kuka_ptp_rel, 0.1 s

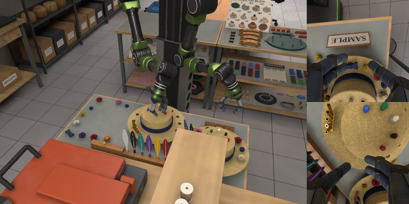R joints -55 21 90 -34 -94 -122, 432 179 203, -4 0 -100, -98 20 4, 26, tips 0 -22 146, 12 21 147, -12 21 147. L joints 60 -23 133 -20 -75 -150, 191 489 170, 0 0 -100, -3 100 0, 40, tips 0 29 146, 12 -28 146, -12 -28 146. Torso joints 731. Base. Camera 1324 677 1086, -67 -40 -62, -51 86 -1

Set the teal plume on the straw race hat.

R: PTP_REL {A1 2.60, A2 2.68, A3 -3.24, A4 2.86, A5 2.75, A6 -4.53}
R: GRIP(25.8)
L: GRIP(39.5)
